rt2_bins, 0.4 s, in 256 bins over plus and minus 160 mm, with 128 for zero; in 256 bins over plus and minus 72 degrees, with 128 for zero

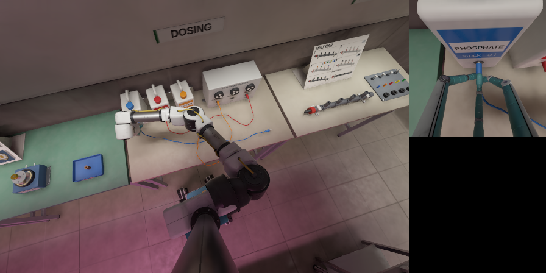R 633 196 60, 51 -8 -86, -57 -78 -26, 4, tips 0 -6 199, -4 8 200, 10 -2 187. Base. Camera 31 -22 1078, 33 -14 -93, -39 -92 0

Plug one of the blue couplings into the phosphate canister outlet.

0 136 125 128 128 128 128 244 128 128 128 128 128 128 128 128 128 128 128 128
